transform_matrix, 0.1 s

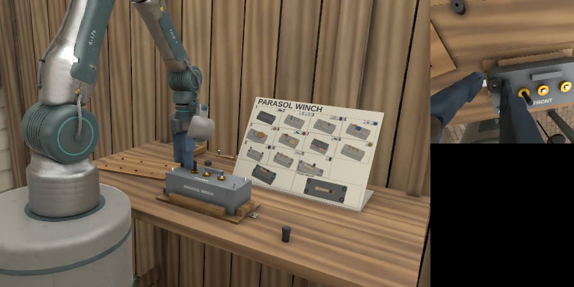R 412 8 97, -1 -8 -100, -20 -98 8, 36. Base. Camera -322 -802 465, 70 66 -27, 70 -72 4
matrix: 0.980 -0.197 -0.012 0.412 -0.197 -0.977 -0.081 0.008 0.004 0.082 -0.997 0.097; gripper: 0.036
base: 0.000 0.000 0.000

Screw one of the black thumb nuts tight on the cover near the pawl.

matrix: 0.995 -0.103 -0.006 0.414 -0.103 -0.991 -0.084 0.009 0.003 0.084 -0.996 0.097; gripper: 0.022
